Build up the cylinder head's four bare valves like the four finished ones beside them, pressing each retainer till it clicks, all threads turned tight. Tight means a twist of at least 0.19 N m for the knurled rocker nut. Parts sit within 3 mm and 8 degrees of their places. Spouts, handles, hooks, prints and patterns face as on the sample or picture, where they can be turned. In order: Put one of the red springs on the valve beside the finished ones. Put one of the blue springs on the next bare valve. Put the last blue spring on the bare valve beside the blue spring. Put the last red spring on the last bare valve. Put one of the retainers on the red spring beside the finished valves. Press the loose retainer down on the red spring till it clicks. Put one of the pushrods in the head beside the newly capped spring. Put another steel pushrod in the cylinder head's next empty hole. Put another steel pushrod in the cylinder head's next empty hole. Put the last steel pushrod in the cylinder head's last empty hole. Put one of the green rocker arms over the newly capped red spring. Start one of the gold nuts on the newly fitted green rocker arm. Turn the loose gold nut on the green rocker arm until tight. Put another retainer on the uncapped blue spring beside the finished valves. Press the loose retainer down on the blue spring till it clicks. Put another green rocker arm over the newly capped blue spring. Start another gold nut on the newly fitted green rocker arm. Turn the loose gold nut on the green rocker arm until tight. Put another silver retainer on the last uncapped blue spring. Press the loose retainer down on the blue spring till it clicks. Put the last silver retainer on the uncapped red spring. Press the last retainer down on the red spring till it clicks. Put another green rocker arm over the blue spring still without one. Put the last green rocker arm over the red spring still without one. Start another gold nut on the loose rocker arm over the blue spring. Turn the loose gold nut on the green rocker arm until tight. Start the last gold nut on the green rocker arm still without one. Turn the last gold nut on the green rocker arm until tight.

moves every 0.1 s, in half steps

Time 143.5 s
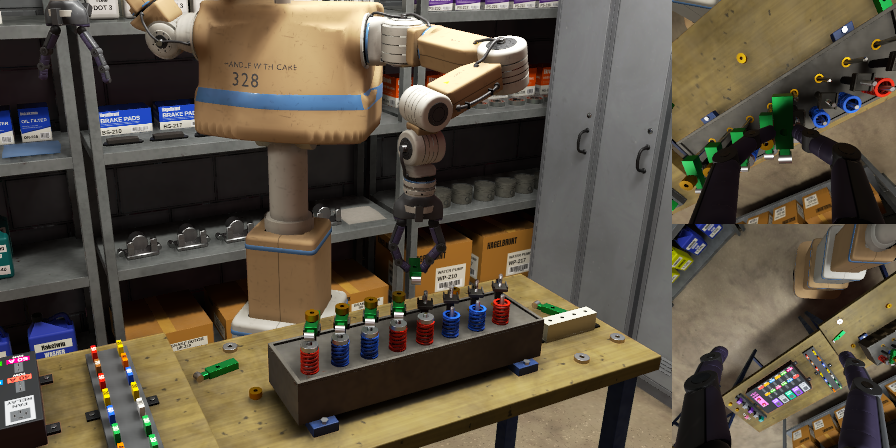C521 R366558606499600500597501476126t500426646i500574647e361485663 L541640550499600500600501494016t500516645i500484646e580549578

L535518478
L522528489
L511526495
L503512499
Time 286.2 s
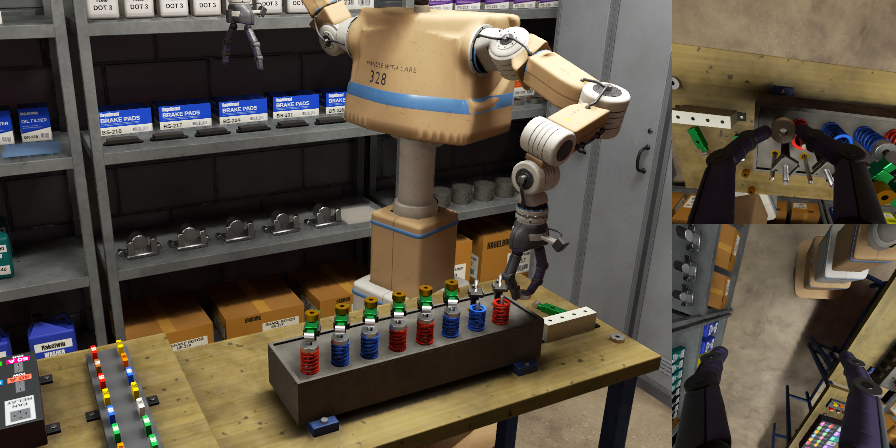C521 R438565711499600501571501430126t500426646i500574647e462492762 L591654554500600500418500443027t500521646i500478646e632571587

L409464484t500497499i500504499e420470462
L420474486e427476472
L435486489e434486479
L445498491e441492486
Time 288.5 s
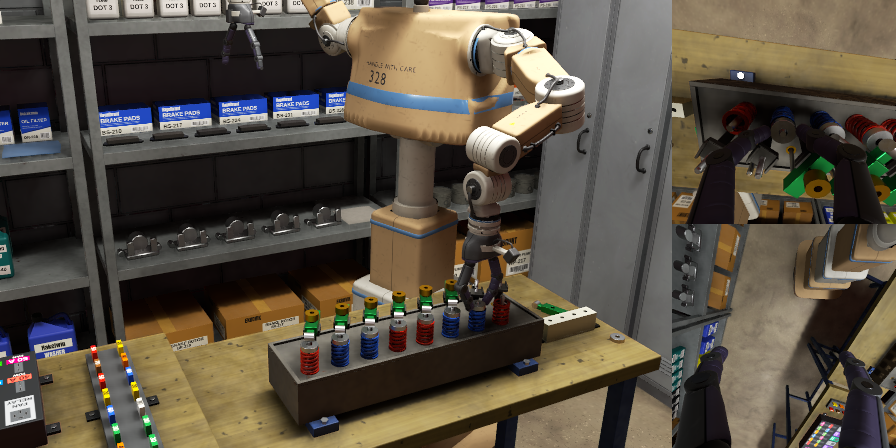C521 R438565711499600500571501430126t500426646i500574647e462492763 L571659550500600500418500443028t500522646i500477646e609567580

Lt500503500i500497500
Lt500503500i500497500
hold
Lt500502500
Lt500502500
L501496503
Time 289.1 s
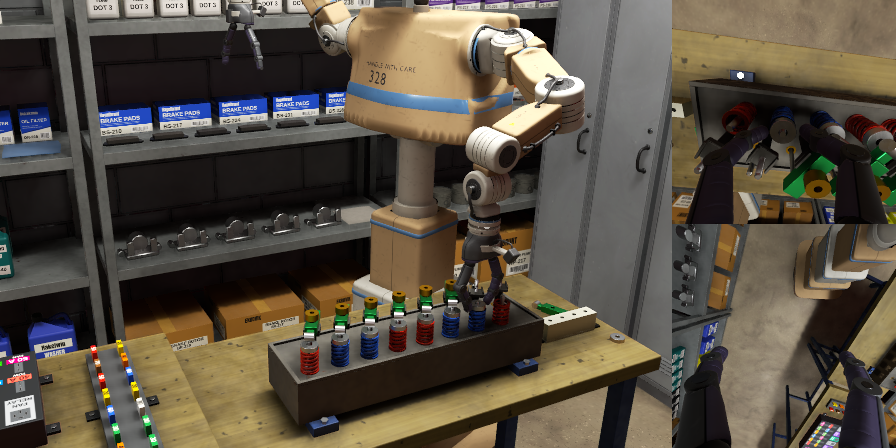C521 R438565711499600501571501430126t500426646i500574647e462492762 L571659550500600500418500443036t500526646i500474646e609567580

L501492503
L501488503
L502482504
L501480506
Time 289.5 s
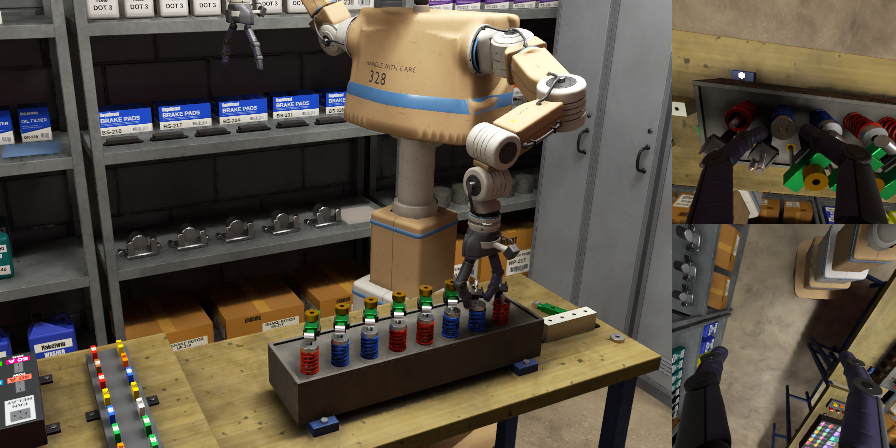C521 R438565711499600501571501430126t500426646i500574647e462492762 L571656550500600500418500443036t500527646i500474646e610566580

hold
L502494504
hold
hold
Lt500494500i500506500
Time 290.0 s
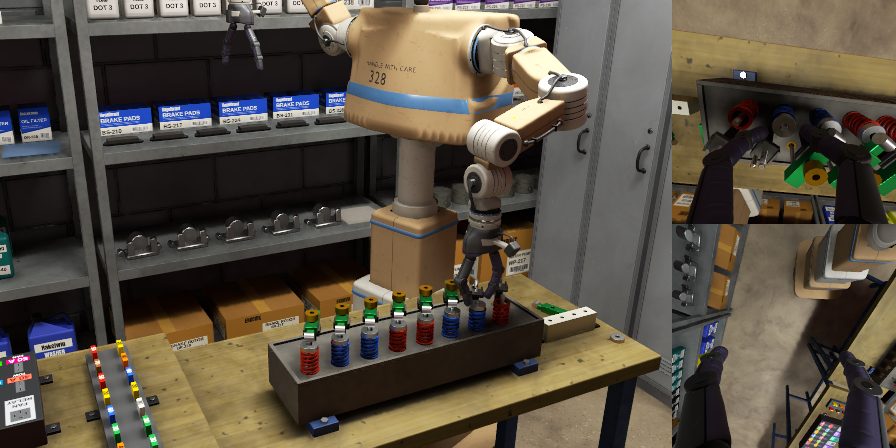C521 R438565711499600500571501430126t500426646i500574647e462492762 L571656551500600500418500443036t500527646i500474646e611566580

Lt500488500i500512500
Lt500488500i500512500
Lt500497499i500505499
Lt500497500i500504500
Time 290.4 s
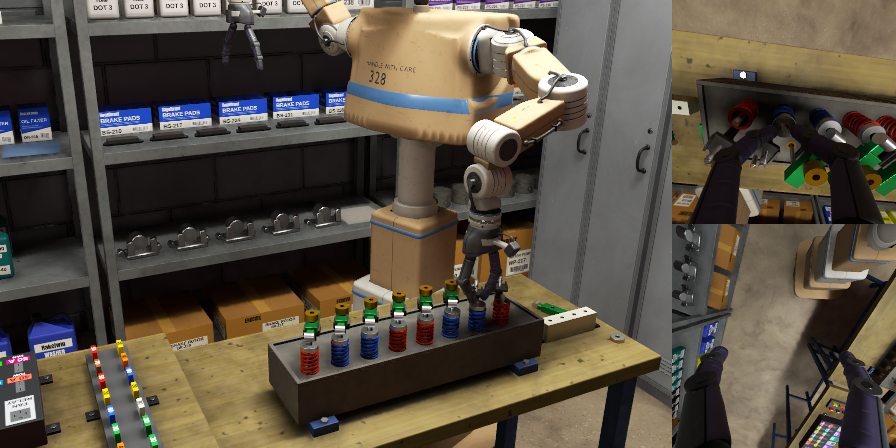C521 R438565711499600501571501430126t500426646i500574647e462492762 L571656551500600500418500443014t500516645i500485646e611566580

Lt500497499i500504499
Lt500498500i500502500
Lt500498500i500504499
L501498503t500501501i500499501
L501504503
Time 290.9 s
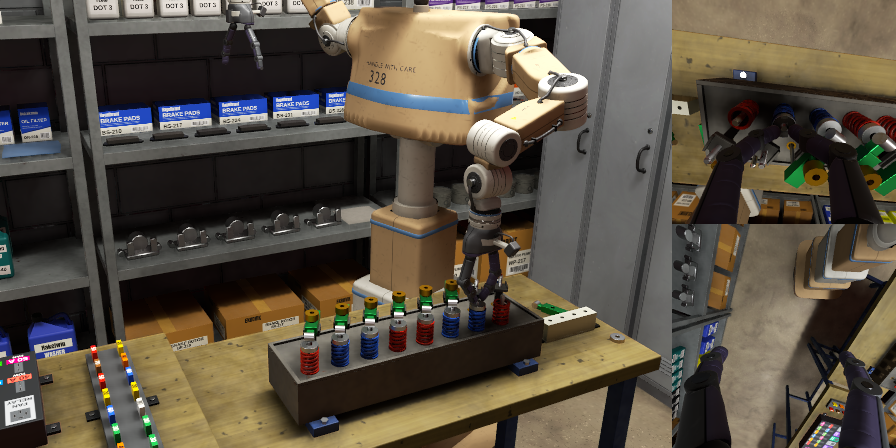C521 R438565711499600500571501430126t500426646i500574647e462492762 L571656551500600500418500443008t500513646i500488646e610566580

L501510503
L501512503
L501518503
L502522504
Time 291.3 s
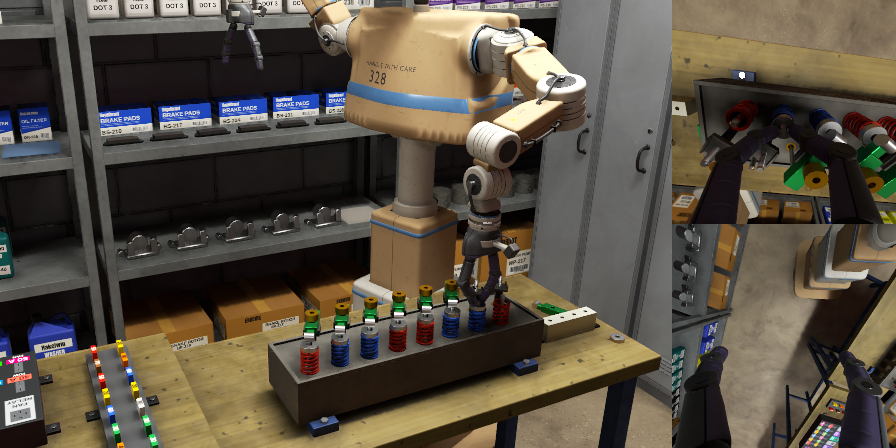C521 R438565711499600500571501430126t500426646i500574647e462492762 L571657551500600499418500443010t500513646i500487646e610567580

L502524504
L502524504t500499500i500503500
Lt500496499i500507498
hold
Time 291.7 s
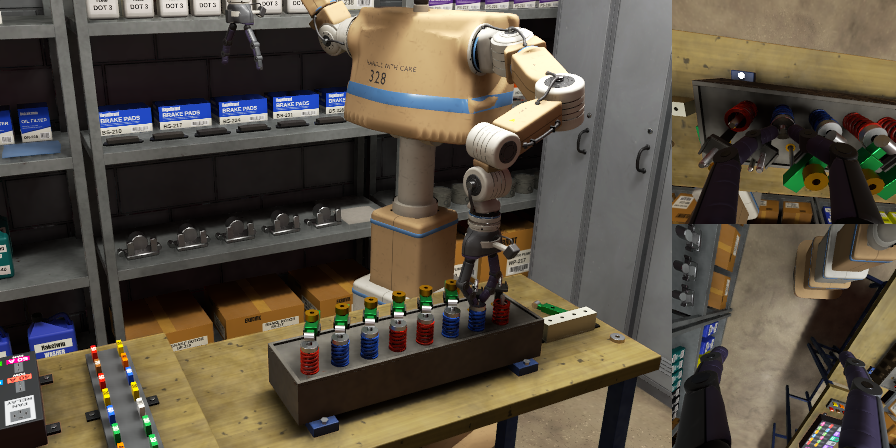C521 R438566712500600500571500430126t500426646i500574647e462492762 L571657550500600499418499442010t500513645i500486645e609567580

hold
L505506506
L507488507t500503501i500501500
L513472509t500511502i500490502
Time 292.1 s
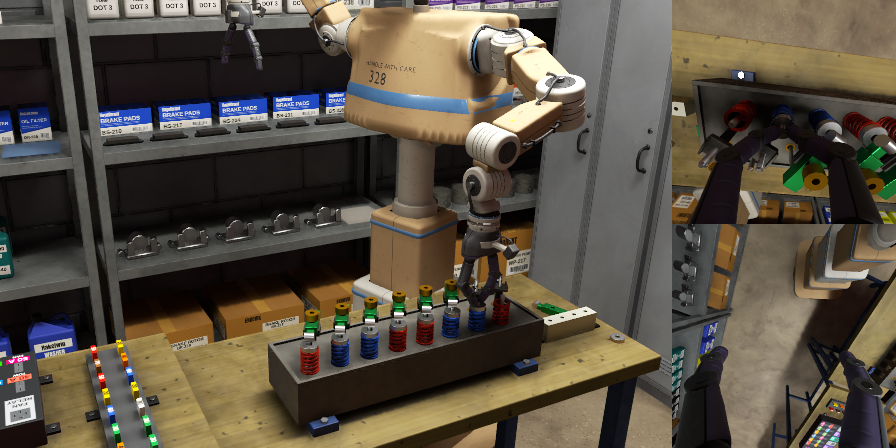C521 R438566711500600501571501430126t500426646i500574647e462492762 L571657551500600500418500443005t500511644i500489644e610567580

L526460511t500517502i500483502e528468498
L555466523t500514501i500485502
L578478535
L593494538i500496500
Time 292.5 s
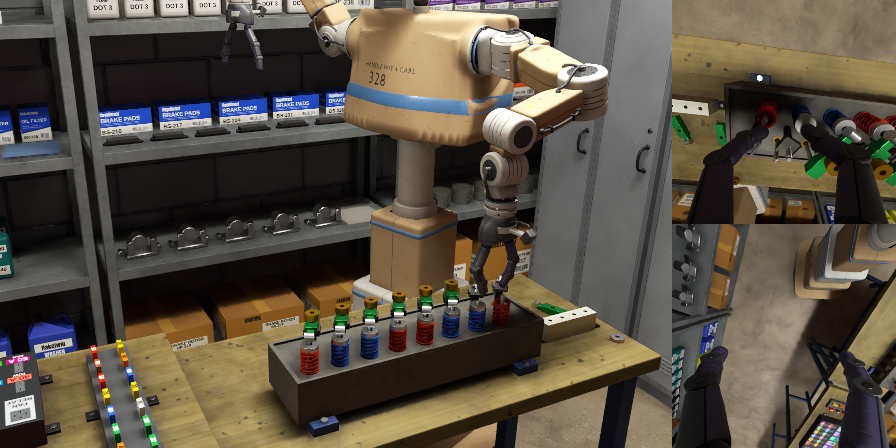C521 R438566711500600500571501430126t500426646i500574647e463493763 L579651554500600499418500443037t500527646i500474647e623561581

L600506538
L598516538
L595522539
L598526538
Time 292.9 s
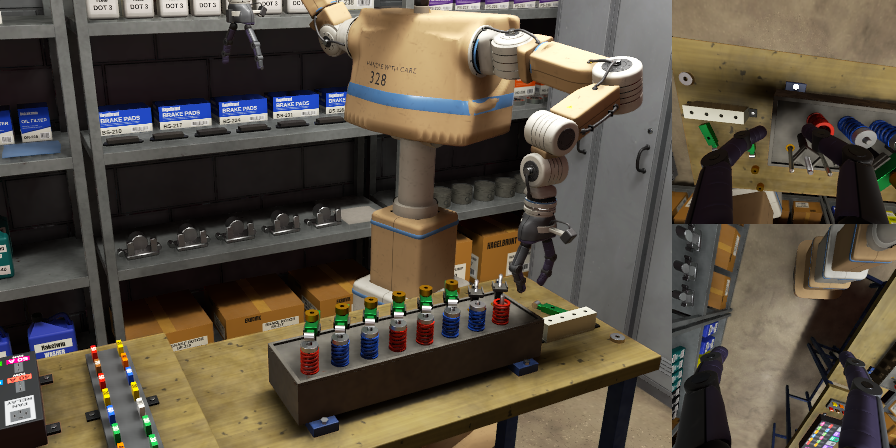C521 R438565711500600500571501430126t500426646i500574647e463493762 L599653561500600499418500443040t500529646i500472647e641559589

L596528537
L595532539
L593534538
L592538536
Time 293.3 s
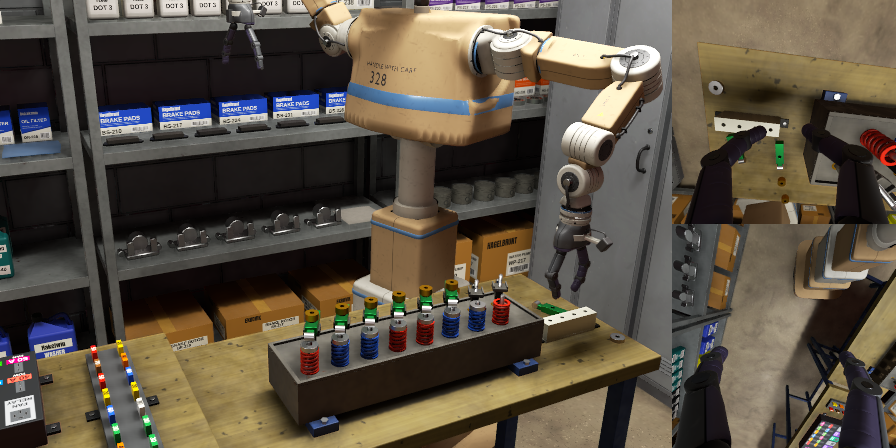C521 R438565711499600500571501430126t500426646i500574647e463493762 L622662570500600500418500443040t500529646i500472647e652555598

L592542536
L587544536
L585548535
L581552531
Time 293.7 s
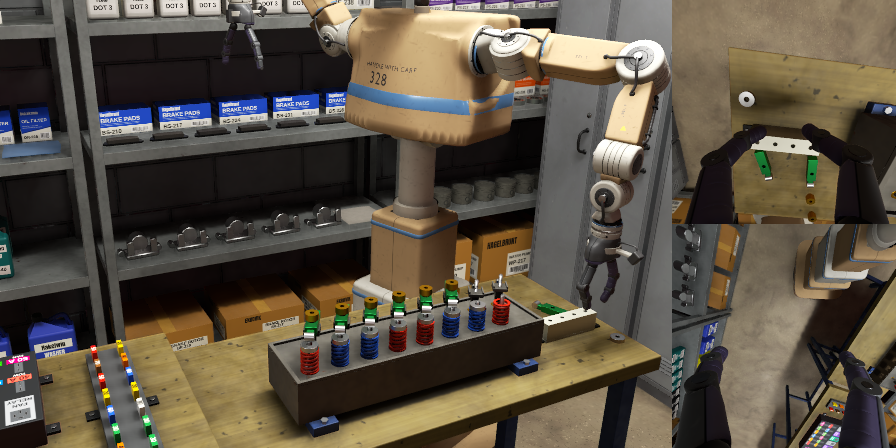C521 R438565711499600500571501430126t500426646i500574647e463493762 L641672577500600500418500443041t500529646i500472647e656554601

L572552530
L558552525
L547552520
L530548513
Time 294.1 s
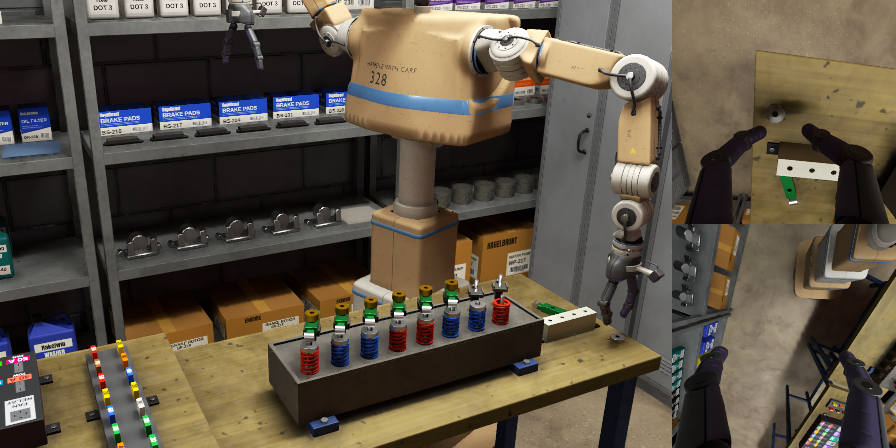C521 R438565711499600500571501430126t500426646i500574647e463493762 L654684582500600500418500443041t500529646i500472647e653560599

L516540509
L507522505
hold
L499498504500500500500
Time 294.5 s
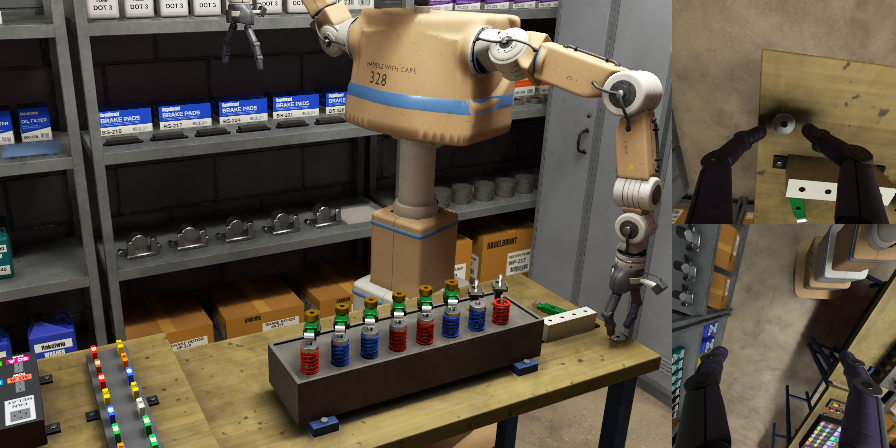C521 R438565711499600501571501430126t500426646i500574647e463493762 L657690582500600500418500443041t500529646i500472647e650565597

hold
L499500502
L500510500
L501520503
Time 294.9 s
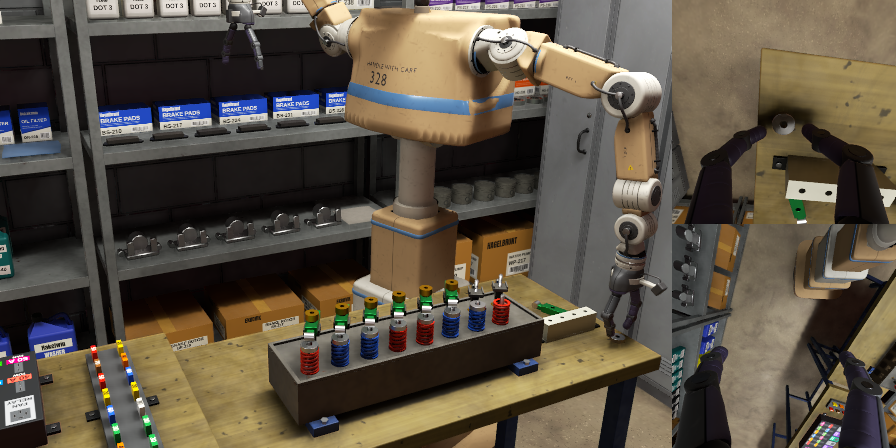C521 R438565711499600500571501430126t500426646i500574647e463493762 L657691582500600500418500443041t500529646i500472647e649566597

L501522503
L502520504
L501510503
hold
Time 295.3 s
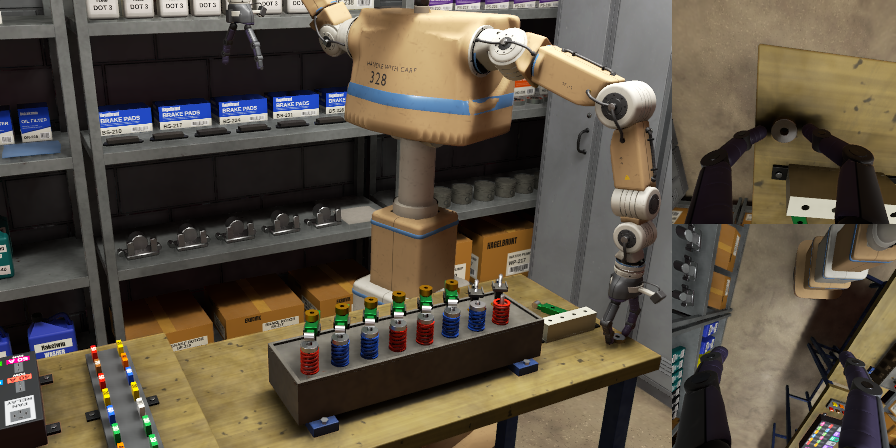C521 R438565711499600501571501430126t500426646i500574647e463493762 L657695582500600500418500443040t500529646i500472646e647571596

hold
hold
Lt500495500i500504500
hold
hold
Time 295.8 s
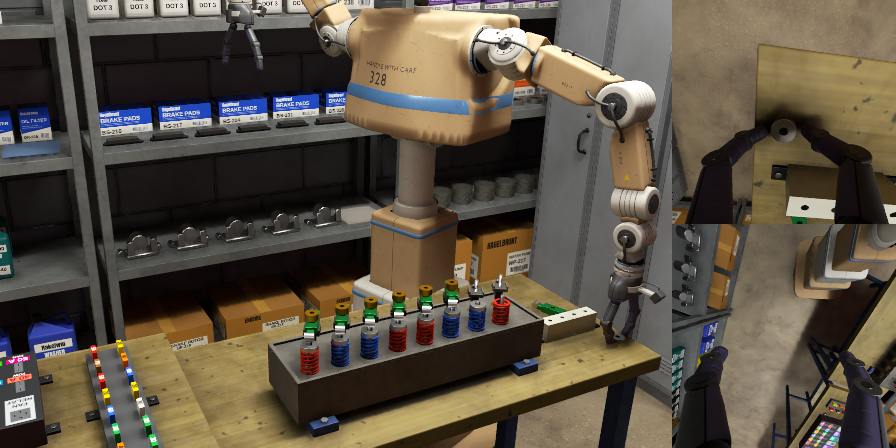C521 R438565711499600500571501430126t500426646i500574647e463493762 L657695582500600500418500443037t500527646i500474646e647571596

Lt500495500i500504500
Lt500495500i500504501
Lt500495500
Lt500495500i500505500
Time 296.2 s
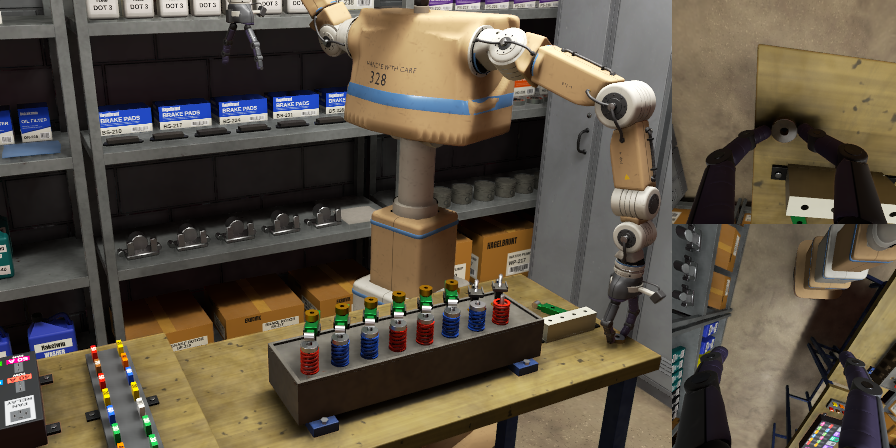C521 R438565711499600500571501430126t500426646i500574647e463493762 L657695582500600500418500443030t500524646i500477647e647570597

Lt500498499i500502499
Lt500494498i500507498
Li500508497
L501498503i500508498
L501492503
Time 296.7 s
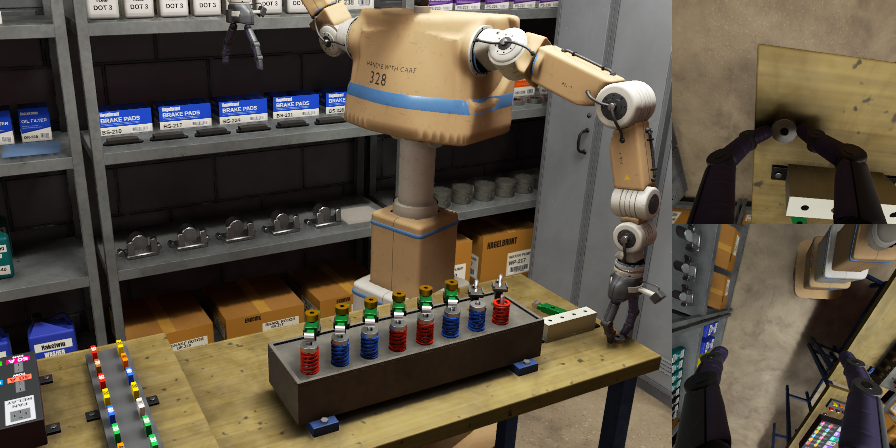C521 R438565711499600501571501430126t500426646i500574647e463493762 L657695582500600500418500443028t500523646i500479646e647570597

L501486503
L501480503
L501480503
L499488502
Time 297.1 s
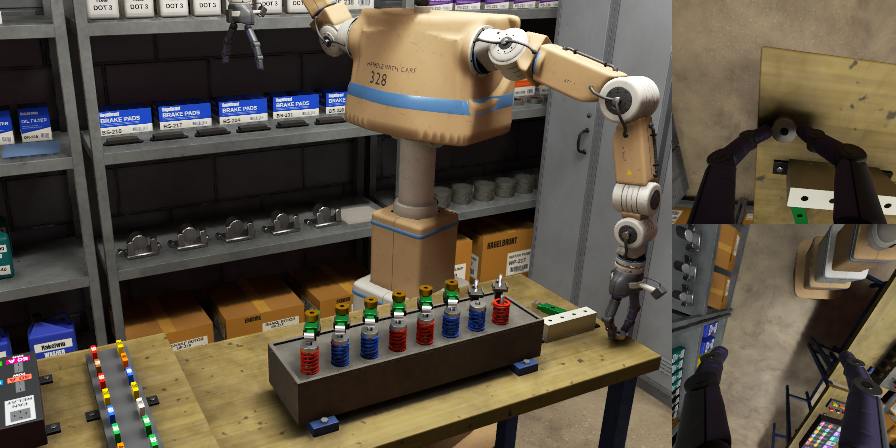C521 R438565711499600501571501430126t500426646i500574647e463493762 L657692583500600500418500443027t500523646i500479646e649567597

hold
hold
hold
L488478499
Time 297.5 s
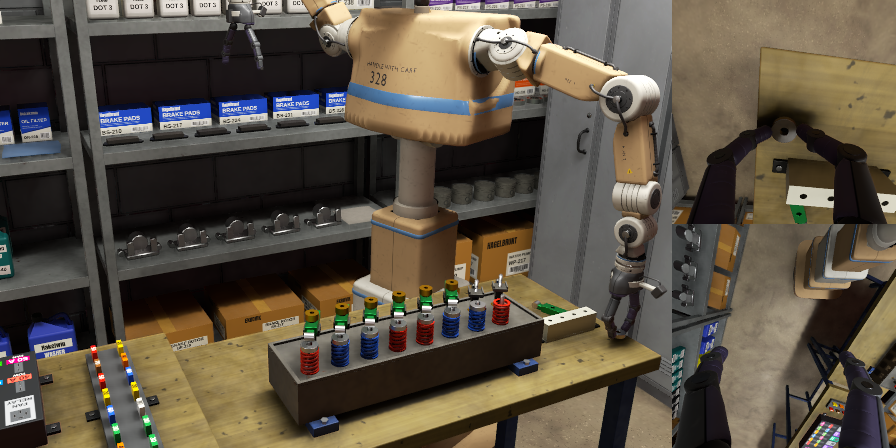C521 R438565711499600501571501430126t500426646i500574647e463493762 L657692582500600500418500443027t500523646i500479646e649567597

L475456495
L456440487
L436434480500502500500
L422434475
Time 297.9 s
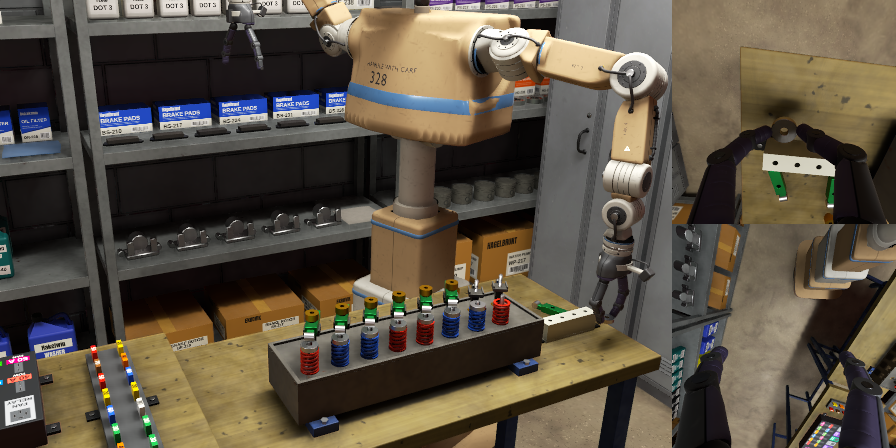C521 R438565711499600501571501430126t500426646i500574647e463493762 L645680579500600500418500443027t500523646i500479646e653558599

L417436472
L417440472500502500500
L414442473
L412444473502502501500
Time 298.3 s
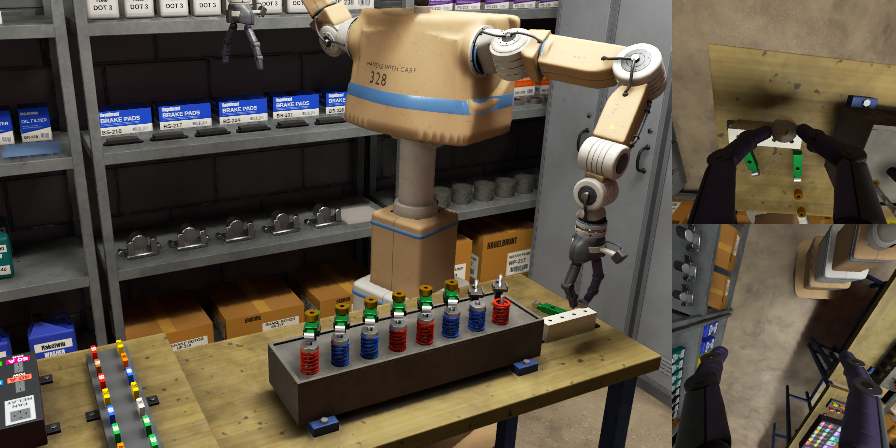C521 R438565711499600501571501430126t500426646i500574647e463493762 L627667572500600499417500444027t500523646i500479646e653555599

L410446472
L410450472500502500500
L413454471
L411454470501502498500
